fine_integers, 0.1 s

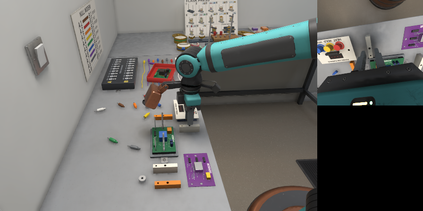R 567 -79 862, 0 0 -100, -45 89 0, 25. Base. Camera 422 576 1372, 31 -77 -56, -94 -35 -4
56744,-7896,86171,7258,-30533,-40,2514,0,0,0

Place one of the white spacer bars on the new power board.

56548,-8149,85466,6020,-30838,-71,2514,-11,-7,-3
